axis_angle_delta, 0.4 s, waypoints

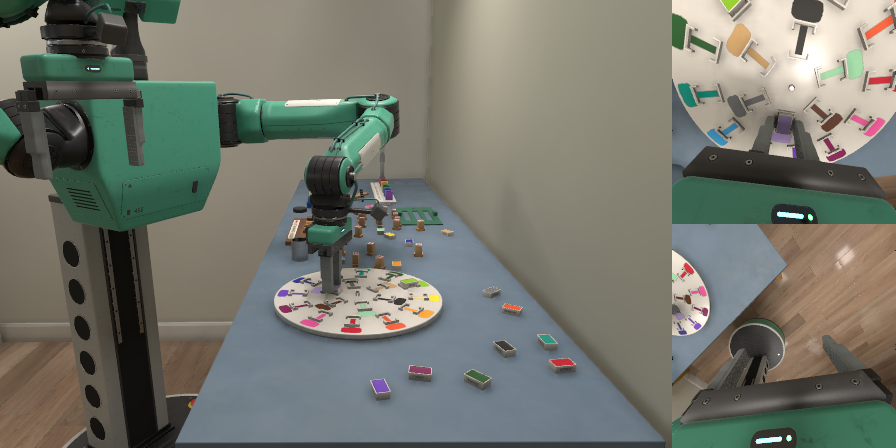R 451 -363 309, 0 0 -100, 0 -100 0, 110. L 529 43 32, 0 1 -100, 18 -98 -1, 30. Base. Camera 1021 -722 387, -51 82 -25, 85 53 -1

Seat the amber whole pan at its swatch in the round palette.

right position: 0.0 0.0 0.0; rotation: -0.69 -0.73 0.00 0.1
left position: 0.5 3.1 3.8; rotation: 0.02 0.01 1.00 2.9; gripper: 4.4
base: 0.0 0.0 0.0
